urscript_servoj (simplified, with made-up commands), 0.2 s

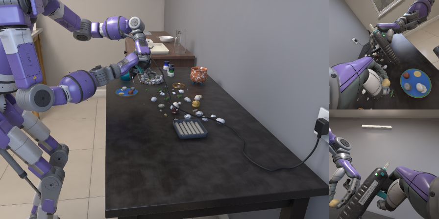R joints 29 12 -46 102 -91 -25 116, 500 79 167, 76 51 -40, 50 -6 86, 22, tips 15 20 124, 21 60 125, 5 54 124, -13 62 121. L joints 60 45 -31 90 83 -79 -54, 499 213 117, 0 0 -100, -25 97 0, 17, tips 14 -31 124, 24 -63 125, 7 -62 125, -10 -43 55. Torso joints 437. Base. Camera 373 -1207 506, 16 91 -39, 99 -16 3
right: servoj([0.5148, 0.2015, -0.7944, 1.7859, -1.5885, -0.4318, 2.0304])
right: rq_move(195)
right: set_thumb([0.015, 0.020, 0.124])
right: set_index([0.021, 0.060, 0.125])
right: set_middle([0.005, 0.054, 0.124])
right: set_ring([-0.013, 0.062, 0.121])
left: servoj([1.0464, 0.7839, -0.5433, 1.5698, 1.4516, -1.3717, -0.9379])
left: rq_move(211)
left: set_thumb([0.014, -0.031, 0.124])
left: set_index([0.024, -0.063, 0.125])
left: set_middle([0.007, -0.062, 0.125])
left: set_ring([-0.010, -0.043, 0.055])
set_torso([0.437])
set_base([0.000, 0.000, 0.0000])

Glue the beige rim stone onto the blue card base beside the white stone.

right: servoj([0.5176, 0.1992, -0.7909, 1.7810, -1.5794, -0.4274, 2.0254])
right: rq_move(235)
right: set_thumb([0.017, 0.033, 0.122])
right: set_index([0.020, 0.054, 0.124])
right: set_middle([0.005, 0.055, 0.124])
right: set_ring([-0.013, 0.060, 0.121])
left: servoj([1.0523, 0.7776, -0.5468, 1.5572, 1.4500, -1.3739, -0.9425])
left: rq_move(250)
left: set_thumb([0.017, -0.043, 0.121])
left: set_index([0.022, -0.054, 0.123])
left: set_middle([0.007, -0.058, 0.123])
left: set_ring([-0.010, -0.042, 0.056])
set_base([-0.036, 0.006, 0.0009])
